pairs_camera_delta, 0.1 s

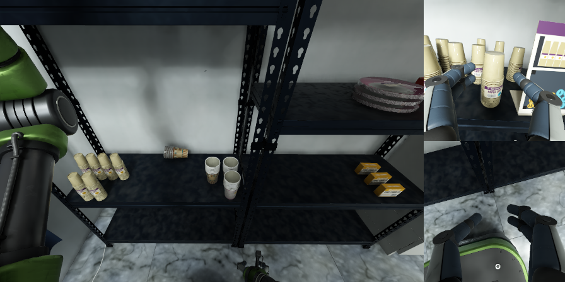R 172 533 689, 12 34 93, 98 9 -16, 44, tips 0 -31 145, 12 30 146, -12 31 146. L -249 -394 237, 1 -61 79, 100 1 -1, 66, tips 0 42 145, 12 -41 147, -12 -41 147. Base. Head 0 38. Camera 1277, 0 -79 -62

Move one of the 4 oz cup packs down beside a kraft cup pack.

R: position x=+0 y=+0 z=+0 rotation rx=-0.1 ry=+0.0 rz=+0.0 grip=+1 thumb thumb_x=+0 thumb_y=+0 thumb_z=+0 index index_x=+0 index_y=-1 index_z=+0 middle middle_x=+0 middle_y=+0 middle_z=+0 | L: position x=-1 y=-6 z=-1 rotation rx=+0.2 ry=-0.2 rz=-0.3 grip=+1 thumb thumb_x=+0 thumb_y=+0 thumb_z=+0 index index_x=+0 index_y=+0 index_z=+0 middle middle_x=+0 middle_y=+0 middle_z=+0 | base forward=+0 left=+0 turn_left=+0.0
